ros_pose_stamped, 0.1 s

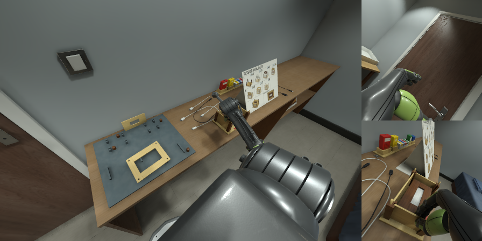R 319 -615 91, 18 -7 -98, -14 -99 5, 0, tips 16 39 125, 25 53 126, 7 54 126, -10 43 56, -22 41 51. L 253 436 388, 90 -44 0, -42 -85 -33, 96, tips 15 12 123, 21 -106 124, 4 -106 125, -13 -107 122, -28 -104 102. Base. Head -40 45. Camera 80 -53 632, 54 -45 -71, -64 -77 0
right_pose: {position: {x: 0.3195, y: -0.6154, z: 0.0914}, orientation: {x: 0.993, y: -0.067, z: 0.095, w: 0.031}}
right_gripper: {position: 0.0000}
right_thumb: {thumb_x: 0.0155, thumb_y: 0.0392, thumb_z: 0.1245}
right_index: {index_x: 0.0247, index_y: 0.0528, index_z: 0.1259}
right_middle: {middle_x: 0.0065, middle_y: 0.0536, middle_z: 0.1256}
right_ring: {ring_x: -0.0098, ring_y: 0.0429, ring_z: 0.0557}
right_little: {little_x: -0.0220, little_y: 0.0414, little_z: 0.0510}
left_pose: {position: {x: 0.2535, y: 0.4360, z: 0.3885}, orientation: {x: 0.652, y: -0.273, z: 0.706, w: 0.043}}
left_gripper: {position: 0.0960}
left_thumb: {thumb_x: 0.0150, thumb_y: 0.0120, thumb_z: 0.1231}
left_index: {index_x: 0.0211, index_y: -0.1056, index_z: 0.1242}
left_middle: {middle_x: 0.0040, middle_y: -0.1062, middle_z: 0.1253}
left_ring: {ring_x: -0.0126, ring_y: -0.1069, ring_z: 0.1215}
left_little: {little_x: -0.0281, little_y: -0.1044, little_z: 0.1022}
base: {forward: 0.0000, left: 0.0000, turn_left: 0.000}
head: {pan: -0.699, tilt: 0.792}

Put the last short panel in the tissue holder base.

right_pose: {position: {x: 0.3195, y: -0.6153, z: 0.0909}, orientation: {x: 0.993, y: -0.067, z: 0.095, w: 0.031}}
right_thumb: {thumb_x: 0.0161, thumb_y: 0.0380, thumb_z: 0.1246}
right_index: {index_x: 0.0243, index_y: 0.0538, index_z: 0.1259}
right_middle: {middle_x: 0.0066, middle_y: 0.0540, middle_z: 0.1256}
right_ring: {ring_x: -0.0099, ring_y: 0.0432, ring_z: 0.0556}
right_little: {little_x: -0.0216, little_y: 0.0415, little_z: 0.0510}
left_pose: {position: {x: 0.2536, y: 0.4359, z: 0.3884}, orientation: {x: 0.653, y: -0.272, z: 0.706, w: 0.044}}
base: {forward: -0.0001, left: -0.0001, turn_left: 0.000}
head: {pan: -0.697, tilt: 0.792}
